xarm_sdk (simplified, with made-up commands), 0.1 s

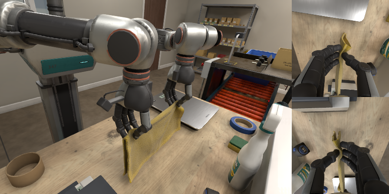R 692 -94 172, 0 0 -100, -100 -5 0, 4, tips 0 -11 146, 23 8 147, 0 11 147, -23 7 147. L 681 145 172, 0 0 -100, 100 5 0, 5, tips 0 13 146, 23 -7 147, 0 -10 148, -23 -9 146. Camera 912 -320 445, -56 68 -46, 74 67 8
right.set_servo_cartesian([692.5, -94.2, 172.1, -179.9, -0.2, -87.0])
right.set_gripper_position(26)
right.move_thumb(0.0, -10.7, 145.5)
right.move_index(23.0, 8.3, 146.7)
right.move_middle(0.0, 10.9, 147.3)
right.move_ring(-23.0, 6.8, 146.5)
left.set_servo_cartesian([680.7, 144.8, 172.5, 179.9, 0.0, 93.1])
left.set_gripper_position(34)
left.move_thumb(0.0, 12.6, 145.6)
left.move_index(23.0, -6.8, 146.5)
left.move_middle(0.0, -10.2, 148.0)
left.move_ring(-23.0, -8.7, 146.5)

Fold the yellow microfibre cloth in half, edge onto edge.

right.set_servo_cartesian([659.1, -97.1, 155.1, -177.7, -0.4, -87.0])
right.set_gripper_position(0)
right.move_thumb(0.0, -8.3, 144.4)
right.move_index(23.0, 7.9, 146.0)
right.move_middle(0.0, 7.1, 146.5)
right.move_ring(-23.0, 5.8, 145.8)
left.set_servo_cartesian([647.0, 143.4, 155.5, 177.4, -0.2, 93.1])
left.set_gripper_position(0)
left.move_thumb(0.0, 10.4, 145.0)
left.move_index(23.0, -6.2, 146.5)
left.move_middle(0.0, -6.2, 146.6)
left.move_ring(-23.0, -8.6, 146.1)
